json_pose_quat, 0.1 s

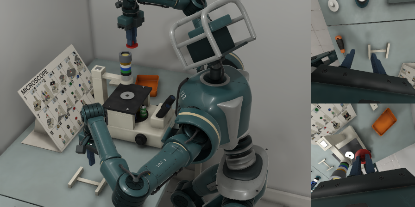R 430 -237 352, 1 -1 -100, -34 -94 0, 14. L 333 318 177, 1 0 -100, 95 -30 0, 48. Base. Camera -217 1270 1161, 28 -78 -56, -94 -33 -1
{"right": {"position": [0.430, -0.237, 0.352], "rotation": [0.003, 0.985, -0.171, 0.005], "gripper": 0.014}, "left": {"position": [0.333, 0.318, 0.177], "rotation": [0.001, 0.806, 0.591, 0.003], "gripper": 0.048}, "base": [0.000, 0.000, 0.000]}

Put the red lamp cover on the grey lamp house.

{"right": {"position": [0.427, -0.191, 0.382], "rotation": [0.000, 0.992, -0.127, 0.008], "gripper": 0.000}, "left": {"position": [0.333, 0.318, 0.176]}}
